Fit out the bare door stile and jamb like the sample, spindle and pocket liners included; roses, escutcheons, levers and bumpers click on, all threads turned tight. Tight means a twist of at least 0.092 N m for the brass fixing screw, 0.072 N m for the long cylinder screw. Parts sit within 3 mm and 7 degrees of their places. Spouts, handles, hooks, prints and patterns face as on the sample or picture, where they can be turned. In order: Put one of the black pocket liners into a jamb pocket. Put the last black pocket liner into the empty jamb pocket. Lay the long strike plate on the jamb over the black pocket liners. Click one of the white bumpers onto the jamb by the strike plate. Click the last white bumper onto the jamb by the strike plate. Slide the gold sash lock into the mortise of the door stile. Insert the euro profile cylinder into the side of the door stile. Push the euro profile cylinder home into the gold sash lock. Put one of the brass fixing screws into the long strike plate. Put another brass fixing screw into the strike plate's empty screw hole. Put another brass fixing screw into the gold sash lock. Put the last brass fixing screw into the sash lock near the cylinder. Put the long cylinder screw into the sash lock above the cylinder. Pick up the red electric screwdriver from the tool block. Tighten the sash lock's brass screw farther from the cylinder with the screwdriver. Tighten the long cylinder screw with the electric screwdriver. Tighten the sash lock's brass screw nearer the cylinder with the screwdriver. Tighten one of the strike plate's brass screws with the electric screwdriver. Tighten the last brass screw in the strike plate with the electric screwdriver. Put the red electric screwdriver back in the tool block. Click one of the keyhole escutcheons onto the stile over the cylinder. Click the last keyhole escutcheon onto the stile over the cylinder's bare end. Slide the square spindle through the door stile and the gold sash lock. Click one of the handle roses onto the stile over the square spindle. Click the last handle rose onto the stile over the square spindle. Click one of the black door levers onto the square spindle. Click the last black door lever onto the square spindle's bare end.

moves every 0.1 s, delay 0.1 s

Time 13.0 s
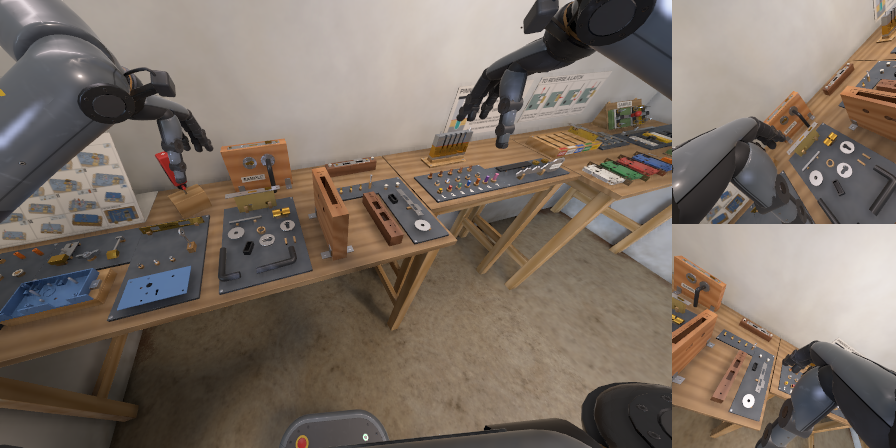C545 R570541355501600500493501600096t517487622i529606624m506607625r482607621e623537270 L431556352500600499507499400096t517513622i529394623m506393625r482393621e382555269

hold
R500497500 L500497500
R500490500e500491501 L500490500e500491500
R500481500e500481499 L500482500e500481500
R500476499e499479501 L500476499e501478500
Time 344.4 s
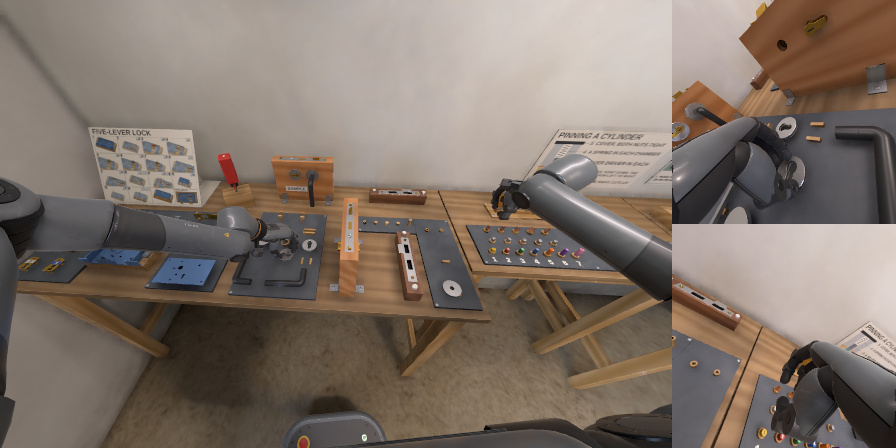C545 R623612375500600499532500595008t518529608i525563609m506544575r487540566e625568262 L460648366500600500428500431030t517475623i526431625m506428625r487459557e403541295

Lt500496499i500501499m500503499r500501504
L500499500t500502500i500498500m500501500r500501508
Lt500498500i500501500r500501509
Lt500494499i500503500m500503499r500500505
L500500500t501492499i500504500m500503499r500499498
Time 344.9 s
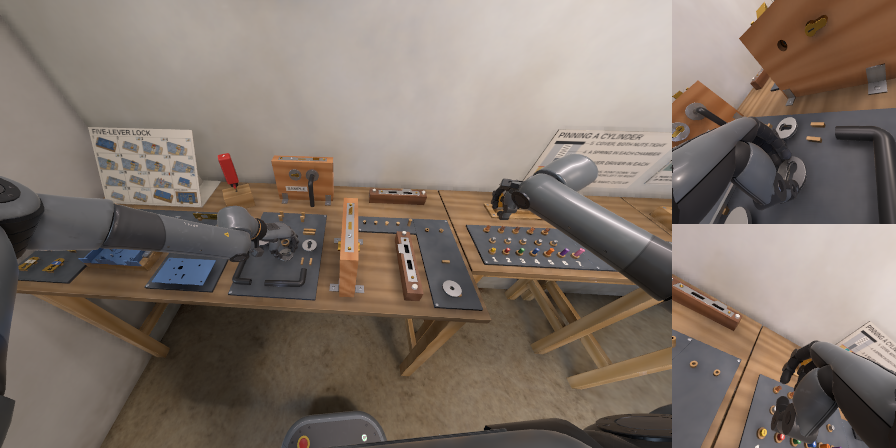C545 R623612375500600499532500595008t518529608i525563609m506544575r487540566e625568262 L460647366500600500428500431030t517476623i526430624m506428625r487460564e403541295

Lr500500497
Lt501490498i500504499m500504499r500500497
Lt501489498i500505499m500505499r500500497
Lt501488497m500506498
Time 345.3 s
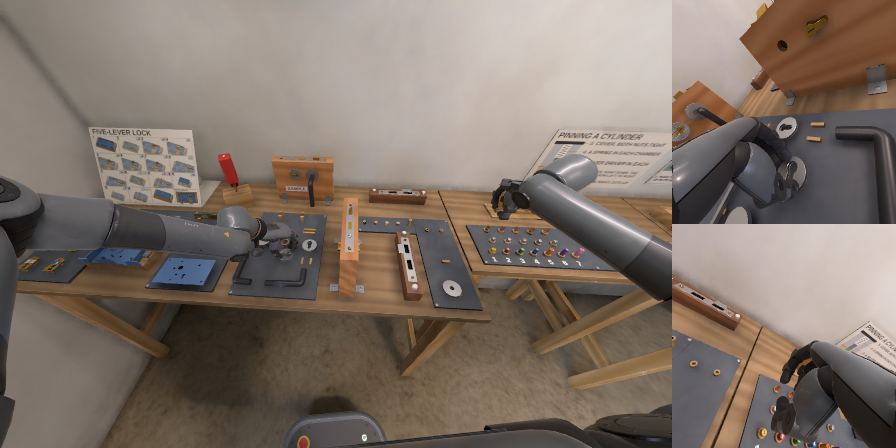C545 R623611375500600499532500595008t518529608i525563609m506544575r487540566e625568262 L460647366500600500428500431029t517475624i526431625m506428625r487459563e403541295

Lt501488497i500503499r500500497
Lt501490498i500501500m500506498r500499497
Lt500494498i500498500m500505498
Lt500495499r500499498
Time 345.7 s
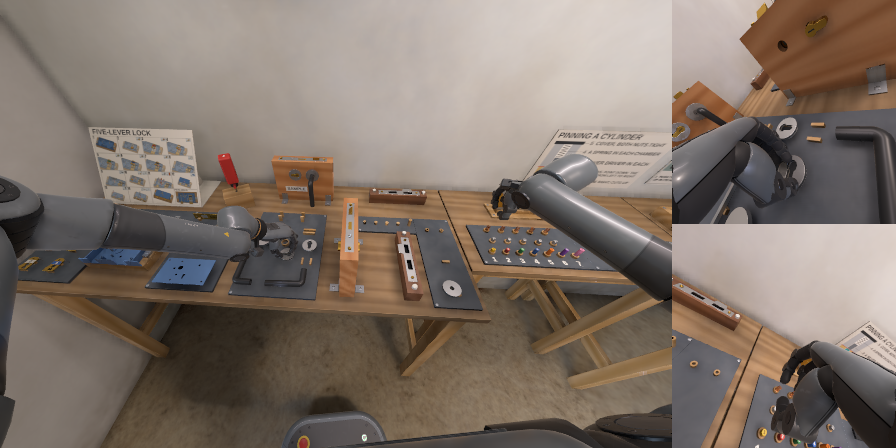C545 R623612375500600499532500595008t518529608i525563609m506544575r487540566e625568262 L460647366500600500428500431025t517473623i525436623m506426625r487459559e403541295

Lr500499499
hold
hold
hold
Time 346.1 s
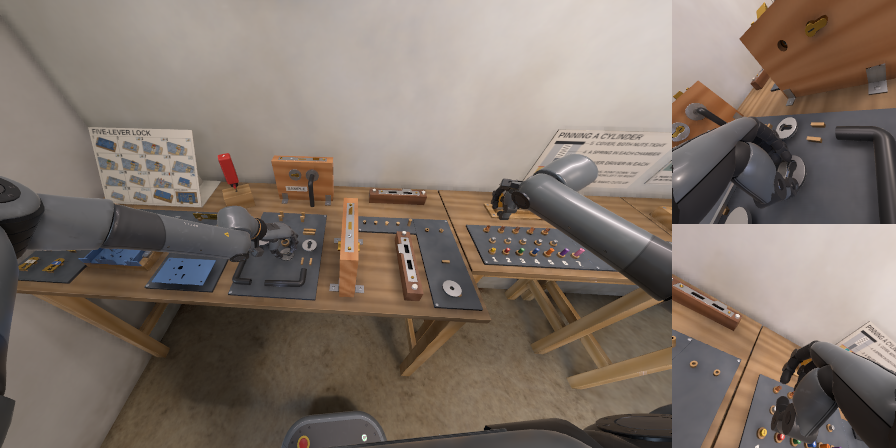C545 R623612375500600499532500595008t518529608i525563609m506544575r487540566e625568262 L460647366500600500428500431027t517474623i525434624m506426625r487458557e403541295

Lt500496499i500499500m500504499r500500501
Lt500502500i501495501m500501500r500501504
Lt500509500i501490501m500497500r500503507
Lt500511500i501489501m500495500r500502508
Li501490500
Li500495500
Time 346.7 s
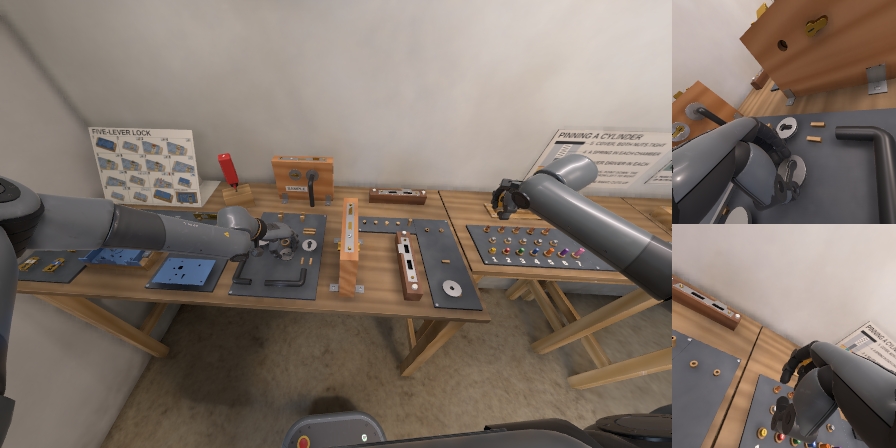C545 R623612375500600499532500595008t518529608i525563609m506544575r487540566e625568262 L460648366500600500428500431039t517480623i526426625m506424625r487460564e403541295

Li500499500
hold
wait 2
L500493500
L500486500
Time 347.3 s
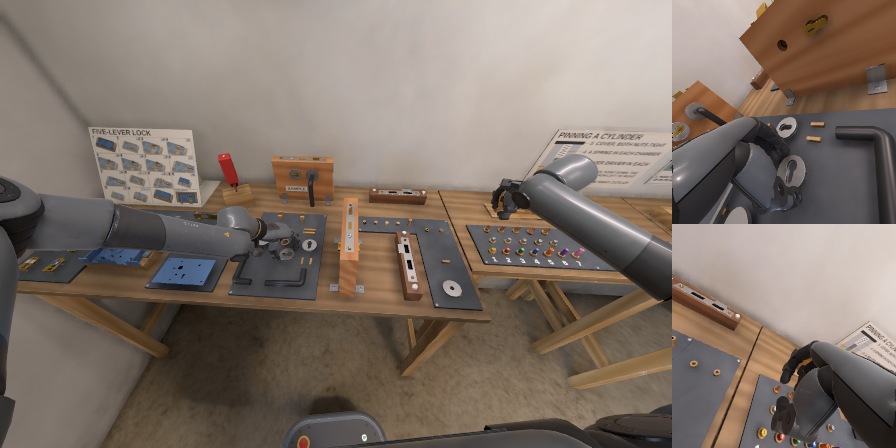C545 R623612375500600499532500595008t518529608i525563609m506544575r487540566e625568262 L460648366500600500428500431047t517485623i526421625m506421625r487460566e403541295

L500480500
L500479499
L500482500e509476500
L500487500e506485500
